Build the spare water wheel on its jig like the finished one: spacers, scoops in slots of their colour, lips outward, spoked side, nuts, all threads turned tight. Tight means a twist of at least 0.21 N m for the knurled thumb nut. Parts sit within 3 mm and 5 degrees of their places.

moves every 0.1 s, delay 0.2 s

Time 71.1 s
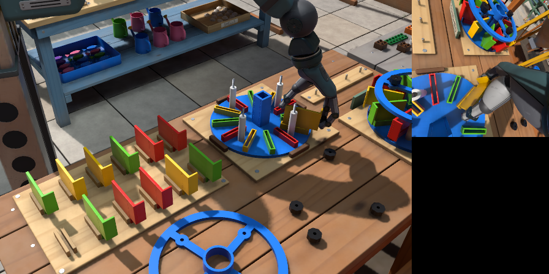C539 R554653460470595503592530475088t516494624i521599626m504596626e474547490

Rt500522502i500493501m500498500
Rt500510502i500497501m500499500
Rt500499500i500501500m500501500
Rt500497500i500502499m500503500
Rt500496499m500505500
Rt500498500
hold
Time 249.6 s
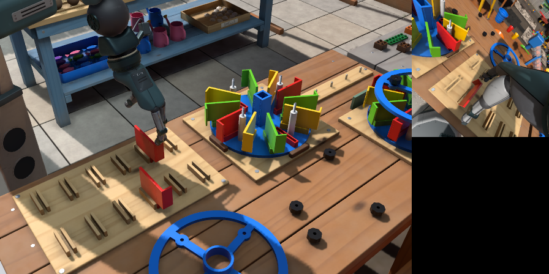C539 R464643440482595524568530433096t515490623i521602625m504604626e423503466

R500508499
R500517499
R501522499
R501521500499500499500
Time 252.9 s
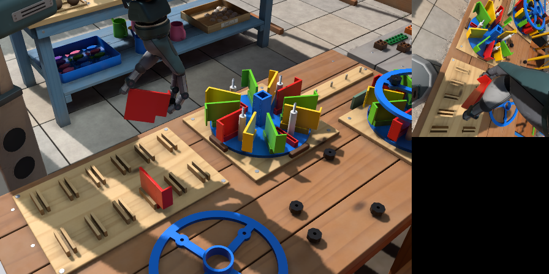C539 R468625437453583470579555529087t514496625i521599626m504598625e422499473

R502496498503460508500
R502497498503460507500t502517502
R501497498504460506500
R501497497506460506500
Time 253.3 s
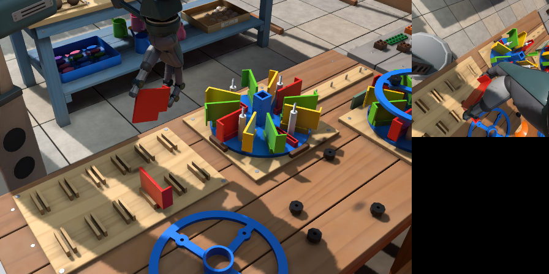C539 R469623435468580449542560568087t515496625i521599626m504598625e425501473

R501498497507460506500
R502498496508461505500
R502498496509461504500
R502498495510462504500
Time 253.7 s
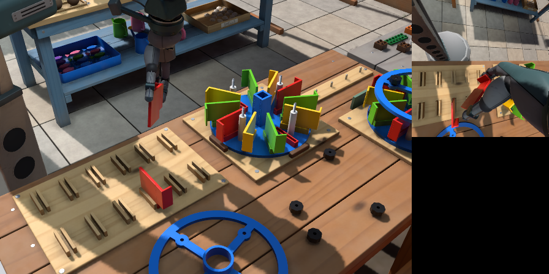C539 R471623434494583445491554584087t515496625i521599626m504598625e426502472

R501499495510466503500
R502499496509470502500
R502499497508475501500
R502499498507481501500
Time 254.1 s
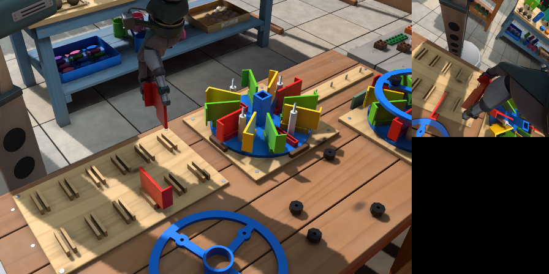C539 R472622432515591460447541574087t515496625i521599626m504598625e427504470

R501500498504489500500
Rt500516502i499484502m500495501
hold
R500499501
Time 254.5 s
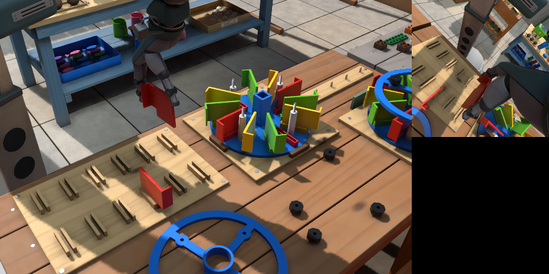C539 R473622431521593470434536566087t515496625i521599626m504598625e428506468

hold
hold
hold
B506500500
B517500500
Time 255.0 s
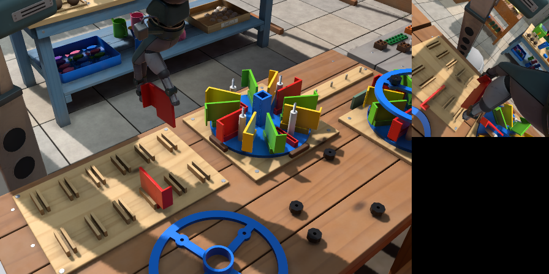C539 R473622432521593470434536566087t515496625i521598626m504597626e428505469

B531500501
B542500502
B551500502
B558500502
